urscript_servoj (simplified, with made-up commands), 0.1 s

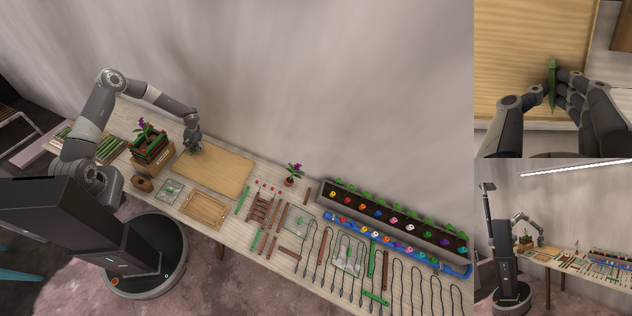R joints 12 66 -46 95 -104 -56 52, 468 -405 29, 0 0 -100, 55 84 0, 11, tips 0 -18 176, 30 15 178, 0 16 178, -30 17 178. Torso joints 836. Base. Camera -421 -517 1139, 57 -11 -81, -10 -99 6
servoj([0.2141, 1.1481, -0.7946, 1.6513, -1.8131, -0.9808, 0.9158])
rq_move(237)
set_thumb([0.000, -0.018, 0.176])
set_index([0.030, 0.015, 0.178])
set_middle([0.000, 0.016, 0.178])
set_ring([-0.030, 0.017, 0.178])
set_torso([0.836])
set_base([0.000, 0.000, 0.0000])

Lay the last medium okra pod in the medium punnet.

servoj([0.1905, 1.1032, -0.8213, 1.6665, -1.8391, -1.0138, 0.9339])
rq_move(255)
set_thumb([0.000, -0.012, 0.174])
set_index([0.030, 0.013, 0.177])
set_middle([0.000, 0.011, 0.177])
set_ring([-0.030, 0.015, 0.177])
set_base([0.000, 0.000, -0.0005])
